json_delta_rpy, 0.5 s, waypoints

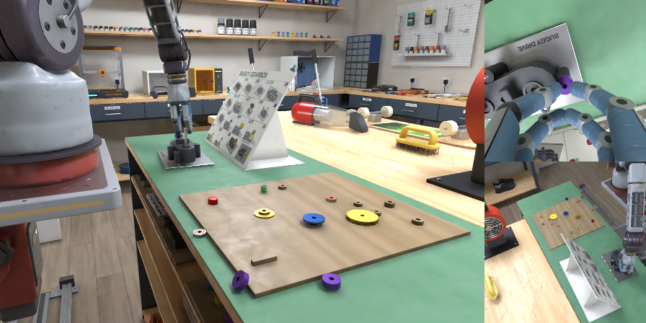R 574 541 80, 8 -1 -100, 36 93 2, 7, tips 18 -11 146, 18 13 147, -18 5 145, -18 -5 145. Base. Camera 288 -566 289, 39 88 -27, 91 -41 0

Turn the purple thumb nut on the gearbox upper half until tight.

{"arm": {"position": {"x": -13.1, "y": -11.4, "z": -1.0}, "rotation": {"roll": -0.3, "pitch": -0.4, "yaw": -58.3}, "grip": 0.00, "thumb": {"thumb_x": -0.3, "thumb_y": 17.7, "thumb_z": -9.1}, "index": {"index_x": 0.0, "index_y": -26.8, "index_z": -14.1}, "middle": {"middle_x": 0.0, "middle_y": -22.5, "middle_z": -13.3}, "ring": {"ring_x": 0.0, "ring_y": 22.5, "ring_z": -13.2}}}
